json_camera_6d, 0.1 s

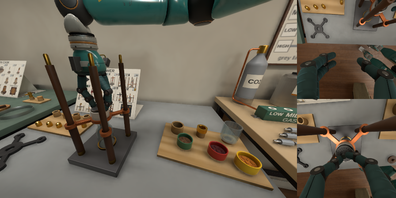R -160 12 308, 0 92 38, 97 9 -22, 20, tips 0 -16 147, 12 5 145, -12 38 147. L -330 -44 132, -1 92 39, 97 10 -20, 51, tips 0 35 146, 12 -34 147, -12 -33 147. Base. Head -41 23. Camera 1073, 0 -92 -39
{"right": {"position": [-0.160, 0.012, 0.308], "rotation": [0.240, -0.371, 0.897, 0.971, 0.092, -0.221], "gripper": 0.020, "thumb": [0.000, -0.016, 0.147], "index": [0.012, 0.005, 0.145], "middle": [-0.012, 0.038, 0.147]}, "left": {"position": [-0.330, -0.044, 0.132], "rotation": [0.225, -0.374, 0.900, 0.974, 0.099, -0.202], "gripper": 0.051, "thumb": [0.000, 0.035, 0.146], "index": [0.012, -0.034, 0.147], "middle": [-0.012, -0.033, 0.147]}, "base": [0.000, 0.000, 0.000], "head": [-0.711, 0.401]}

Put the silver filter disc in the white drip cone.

{"right": {"position": [-0.160, 0.017, 0.310], "rotation": [0.239, -0.371, 0.897, 0.971, 0.092, -0.221], "gripper": 0.005, "thumb": [0.000, -0.012, 0.146], "index": [0.012, -0.005, 0.140], "middle": [-0.012, 0.038, 0.147]}, "left": {"position": [-0.330, -0.043, 0.132], "rotation": [0.224, -0.374, 0.900, 0.974, 0.099, -0.202], "gripper": 0.052, "thumb": [0.000, 0.035, 0.146], "index": [0.012, -0.033, 0.147], "middle": [-0.012, -0.034, 0.147]}, "base": [0.000, 0.000, 0.000], "head": [-0.710, 0.401]}
